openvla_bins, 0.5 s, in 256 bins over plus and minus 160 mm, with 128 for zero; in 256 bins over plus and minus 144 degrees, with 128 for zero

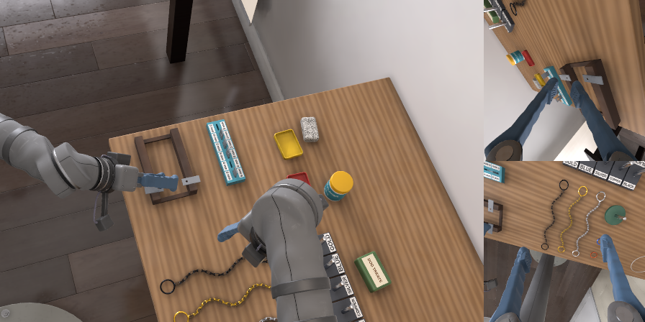R 21 176 1012, -16 42 89, 71 68 -19, 124. L -162 44 1217, 61 11 78, -77 -11 62, 24. Camera 1211, 16 -42 -89

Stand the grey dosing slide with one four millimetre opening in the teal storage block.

128 128 128 128 128 128 255 82 142 142 155 137 155 49
